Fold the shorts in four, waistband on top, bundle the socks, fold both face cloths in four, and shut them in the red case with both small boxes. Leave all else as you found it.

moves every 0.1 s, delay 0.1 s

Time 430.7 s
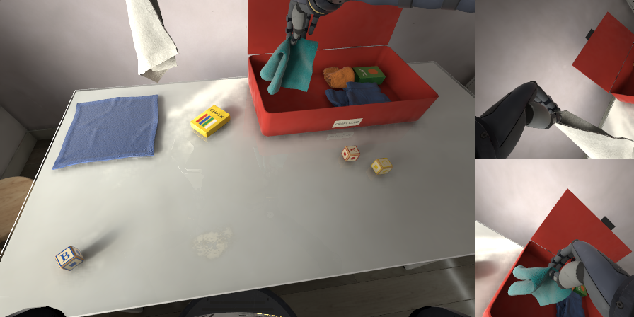C554 R533567385499597524495476597001t512541623i522556625m504558625r488551622l473554609e596516296 L452518380501588547460544419000t513463625i517450625m504450627r487453622l472451610e392531294 E500554

R527499494500505500500e517501488 B500500525
R527499493500505500500e516500488 L498499499 B500500525
R527500492500505500500 B500500525
R528499492500505500500 B500500525
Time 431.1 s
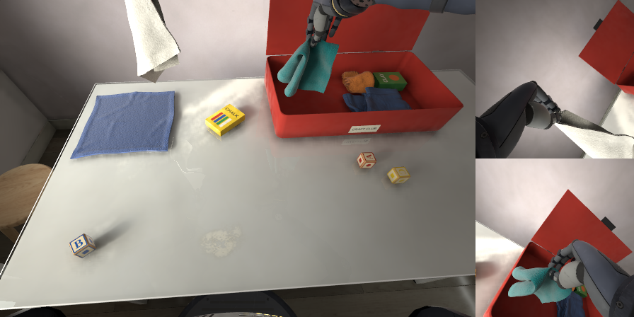C554 R546567382501597524503476597001t512541623i522556625m504558625r488551622l473554609e604516291 L452518380501588547460544419000t513463625i517450625m504450627r487453622l472451610e393531295 E500554

R528500491500505499500 B500500525
R529500491500505499500 B500500525
R528500490499505500500 B500500525
R527499489499505500500e516502484 L500500500 B500500524
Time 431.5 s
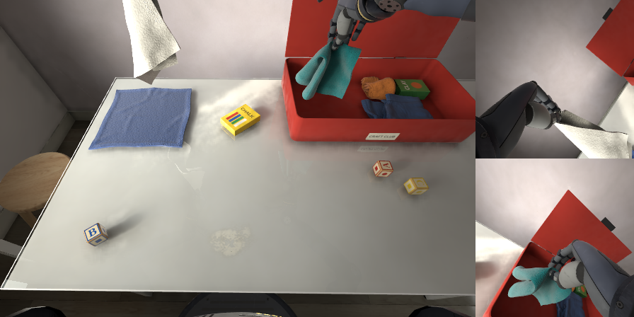C554 R558567378503597524509475596001t512541623i522556625m504558625r488551622l473554609e611518285 L452518380501588547460544419000t513463625i517450625m504450627r487453622l472451610e393531295 E500554

R527499489500505500500e515501483 L501500500 B500500523
R527500489500504500500e515503483 L502500500 B500500523
R526500489500504500500e514505484 B500500522
R524500489500505500500e513505485 L502499500 B500500521
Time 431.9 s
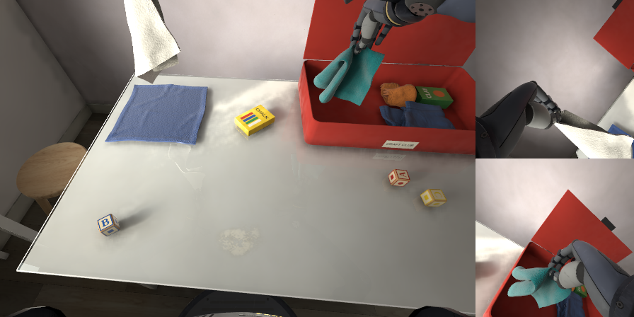C554 R569567374504597524516476596001t512541623i522556625m504558625r488551622l473554609e617519278 L452518380501588547460544419000t513463625i517450625m504450627r487453622l472451610e393531295 E500554

R523499489500505500500e513505485 L502500500 B500500520
R523499488500504500500e512505485 L502500500 B500500519
R522500488500504500500 L502500501 B500500518
R520500489500504500500 L503500501500501500500 B500500517
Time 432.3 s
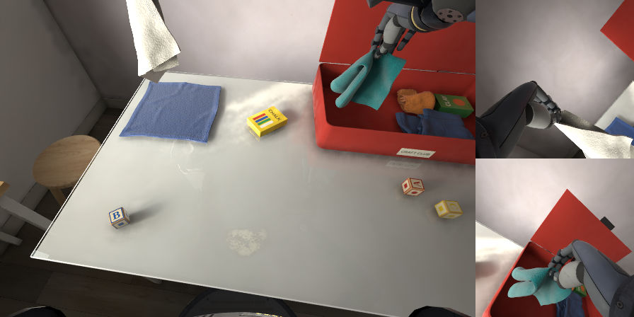C554 R579567369505597524522476594001t512541623i522556625m504558625r488551622l473554609e623522271 L453518380500588547460544419000t513463625i517450625m504450627r487453622l472451610e393531295 E500554

R518500490499504500500 L503499501 B500500516
R517500490499503500500 L503500500 B500500514
R516500490500503499500 L503500500 B500500513
R515500491500503499500 L504500501500501501500 B500500511
